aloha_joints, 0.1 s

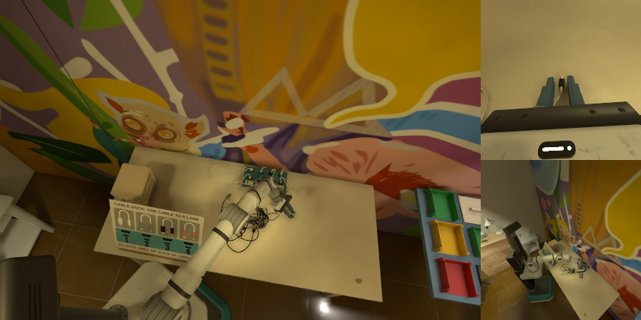R joints -2 79 52 -57 65 -56, 768 -143 760, 2 -76 -65, -100 -3 0, 21. Torso joints 511. Base. Camera 173 -166 2194, 41 26 -87, 62 -78 6
[-0.038, 1.383, 0.903, -0.997, 1.141, -0.986, 0.19, 0.511, 0.000, 0.000, 0.000]

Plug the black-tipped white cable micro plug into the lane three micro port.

[-0.037, 1.389, 0.899, -0.999, 1.139, -0.984, 0.19, 0.511, 0.000, 0.000, 0.000]
